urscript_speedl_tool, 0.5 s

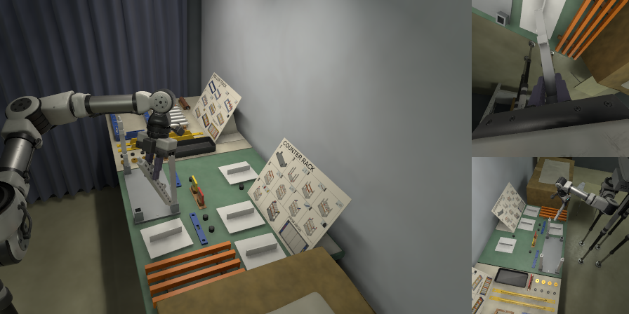R -218 576 766, -15 94 -30, 90 1 -44, 20. Base. Camera 908, 3 55 84, 100 -6 0

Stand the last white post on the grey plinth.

speedl(in_tool([0.064, -0.110, 0.012, -0.25, -0.31, -0.56]), a=5)
rq_move(254)
set_base([0.000, 0.000, 0.000])
